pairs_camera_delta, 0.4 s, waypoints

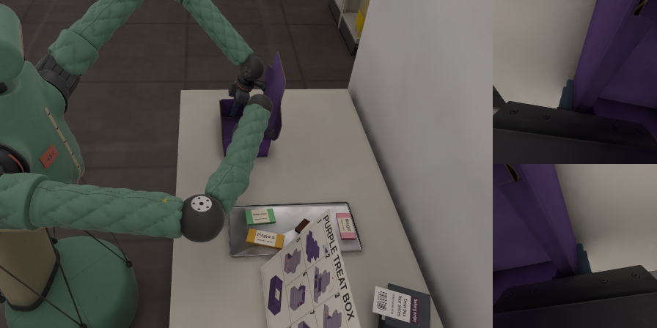R -34 -43 1566, -37 68 63, 9 71 -70, 9. L -54 -205 1728, -36 68 64, 9 71 -70, 9. Base. Camera 1103, 5 -71 -71

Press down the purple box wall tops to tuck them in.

R: position x=-5 y=+10 z=+11 rotation rx=-0.2 ry=-2.0 rz=+1.9 grip=-1 | L: position x=-6 y=+10 z=+11 rotation rx=-0.4 ry=-2.6 rz=+2.1 grip=-1 | base forward=+0 left=+0 turn_left=+0.0
